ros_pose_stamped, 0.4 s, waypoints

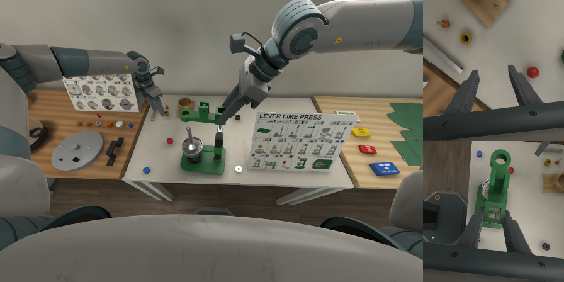R 441 -20 360, 3 45 -89, 100 -8 0, 36. L 660 314 135, -2 -1 -100, -60 -80 2, 58. Base. Camera 125 3 699, 53 2 -85, 4 -100 0
right_pose: {position: {x: 0.4409, y: -0.0200, z: 0.3602}, orientation: {x: -0.717, y: -0.658, z: -0.169, w: 0.158}}
right_gripper: {position: 0.0357}
left_pose: {position: {x: 0.6596, y: 0.3139, z: 0.1354}, orientation: {x: 0.948, y: -0.317, z: -0.007, w: 0.007}}
left_gripper: {position: 0.0580}
base: {forward: 0.0000, left: 0.0000, turn_left: 0.000}

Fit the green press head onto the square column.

right_pose: {position: {x: 0.4388, y: -0.0225, z: 0.3293}, orientation: {x: -0.715, y: -0.658, z: -0.170, w: 0.162}}
right_gripper: {position: 0.0254}
left_pose: {position: {x: 0.7476, y: 0.3211, z: 0.0837}, orientation: {x: 0.946, y: -0.325, z: 0.000, w: 0.004}}
base: {forward: 0.0000, left: -0.0001, turn_left: 0.000}
